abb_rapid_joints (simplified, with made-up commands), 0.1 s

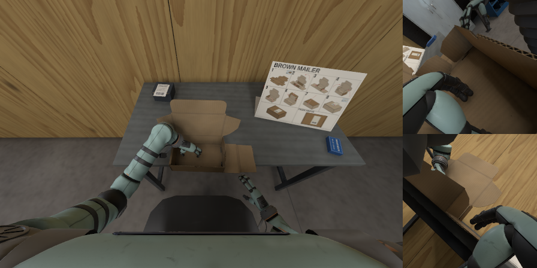R joints -38 24 -18 107 -28 30 26, 230 -188 790, 61 39 -69, 66 23 71, 81, tips 13 -10 103, 18 89 104, 4 89 105. L joints 20 13 -23 95 83 -102 -28, 377 52 814, 0 -1 -100, 4 100 -1, 60, tips 12 -2 104, 18 -75 105, 3 -75 105. Torso joints 309. Base. Head 0 53. Camera 93 -1 1426, 56 0 -83, 0 -100 0
T_ROB_R: MoveAbsJ [-38.5,23.7,-17.8,107.1,-28.5,29.8,26.4], v10, fine, tool0;
T_ROB_R: g_MoveTo 80.6;
T_ROB_R: Set_thumb [13.2,-10.3,102.9];
T_ROB_R: Set_index [17.8,89.3,103.8];
T_ROB_R: Set_middle [3.5,89.4,105.1];
T_ROB_L: MoveAbsJ [19.8,12.6,-23.3,94.8,82.5,-101.9,-27.6], v10, fine, tool0;
T_ROB_L: g_MoveTo 60.0;
T_ROB_L: Set_thumb [12.0,-2.1,104.5];
T_ROB_L: Set_index [17.7,-74.7,105.2];
T_ROB_L: Set_middle [3.4,-74.8,104.7];
Set_torso [308.5];
Set_base [0.0,0.0,0.0];
Set_head [0.0,52.7];

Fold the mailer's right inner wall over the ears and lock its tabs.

T_ROB_R: MoveAbsJ [-33.7,17.7,-16.9,92.4,-31.0,45.7,16.3], v600, fine, tool0;
T_ROB_R: Set_thumb [13.2,-10.2,102.8];
T_ROB_R: Set_index [18.3,90.0,103.5];
T_ROB_R: Set_middle [3.2,90.1,105.5];
T_ROB_L: MoveAbsJ [19.4,12.4,-23.1,93.3,82.1,-100.9,-29.5], v60, fine, tool0;
T_ROB_L: g_MoveTo 58.6;
T_ROB_L: Set_thumb [12.4,-4.9,104.5];
T_ROB_L: Set_index [17.9,-75.8,105.2];
T_ROB_L: Set_middle [3.7,-74.7,105.1];
Set_base [0.1,0.1,0.0];
